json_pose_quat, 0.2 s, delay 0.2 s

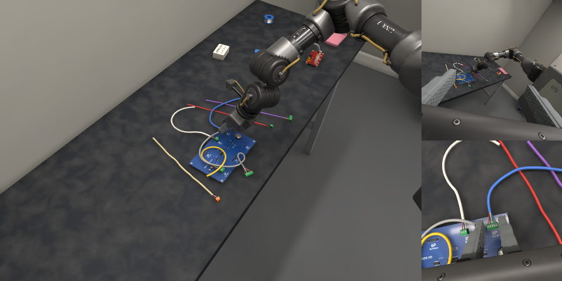R 388 -632 35, 34 -35 -88, -71 -70 0, 22. L 478 116 467, -17 -98 -7, -94 14 31, 110. Camera 617 120 832, -16 -65 -74, -98 19 4
{"right": {"position": [0.388, -0.632, 0.035], "rotation": [0.097, 0.893, -0.374, 0.230], "gripper": 0.022}, "left": {"position": [0.478, 0.116, 0.467], "rotation": [0.584, 0.554, -0.477, 0.352], "gripper": 0.110}}

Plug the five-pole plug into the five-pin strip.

{"right": {"position": [0.379, -0.639, 0.066], "rotation": [0.097, 0.893, -0.374, 0.231], "gripper": 0.031}}
